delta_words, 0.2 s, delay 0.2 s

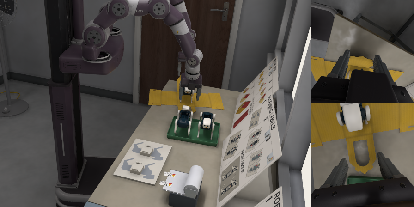R 204 748 1476, 1 98 21, 100 -1 -1, 72. L 210 763 1790, 0 99 -10, 100 0 0, 59. Base. Camera 1636, 2 47 88, 100 -5 0

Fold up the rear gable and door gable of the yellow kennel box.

R down 15 near 19 tipaway 1 L down 20 away 20 tipaway 5 close 9 B500500500
